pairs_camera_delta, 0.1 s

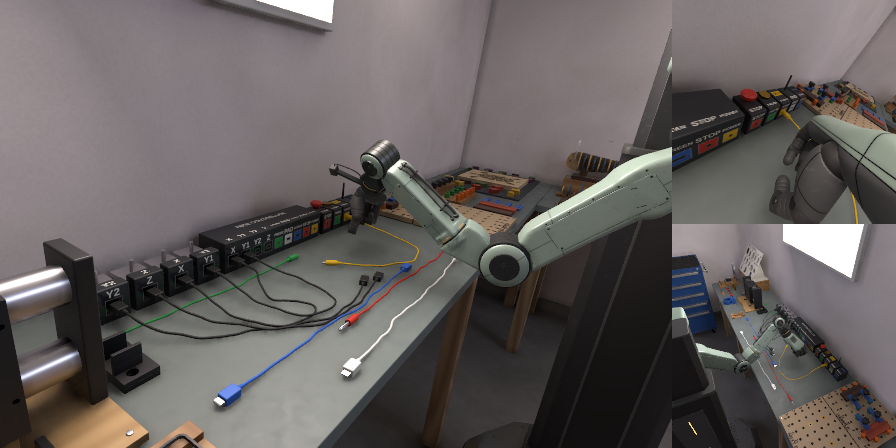R 47 20 1100, -26 90 35, 22 -30 93, 9, tips 22 37 128, 24 76 130, 8 52 89, -13 49 80. Base. Camera 425, 9 -94 -33

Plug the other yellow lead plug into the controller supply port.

position x=-10 y=+20 z=-45 rotation rx=+0.6 ry=-7.7 rz=-1.9 thumb thumb_x=+0 thumb_y=+0 thumb_z=+0 index index_x=+0 index_y=+0 index_z=+0 middle middle_x=+0 middle_y=+0 middle_z=+0 ring ring_x=+0 ring_y=+0 ring_z=+0 | base forward=+0 left=+0 turn_left=+0.0
